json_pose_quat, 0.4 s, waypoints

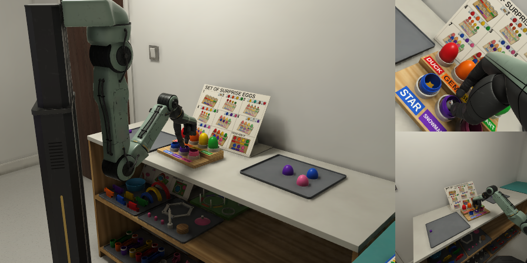R 387 301 838, 7 6 -100, 71 69 9, 6, tips 20 38 149, 21 72 150, 8 54 77, -14 51 68. Camera 45 -1455 1468, 21 93 -31, 97 -23 -1
{"arm": {"position": [0.387, 0.301, 0.838], "rotation": [0.019, 0.389, 0.920, 0.041], "gripper": 0.006, "thumb": [0.020, 0.038, 0.149], "index": [0.021, 0.072, 0.150], "middle": [0.008, 0.054, 0.077], "ring": [-0.014, 0.051, 0.068]}}

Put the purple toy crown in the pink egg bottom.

{"arm": {"position": [0.372, 0.329, 0.861], "gripper": 0.026, "thumb": [0.020, 0.025, 0.149], "index": [0.020, 0.087, 0.150], "middle": [0.008, 0.052, 0.087], "ring": [-0.013, 0.048, 0.079]}}
